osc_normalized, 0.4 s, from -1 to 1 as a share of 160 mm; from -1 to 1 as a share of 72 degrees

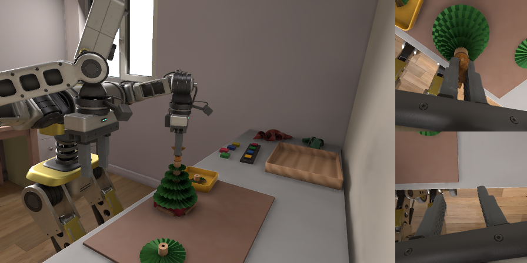R 348 -362 239, 0 0 -100, 0 -100 0, 46. L 438 -82 202, 0 0 -100, 26 -97 0, 9. Base. Camera 688 -790 471, -25 93 -26, 96 28 7

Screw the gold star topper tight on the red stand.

[0.000, 0.000, 0.000, 0.000, 0.000, 0.000, 0.17, 0.000, 0.000, 0.000, 0.000, -0.001, -0.658, 0.86, 0.000, 0.000, 0.000]
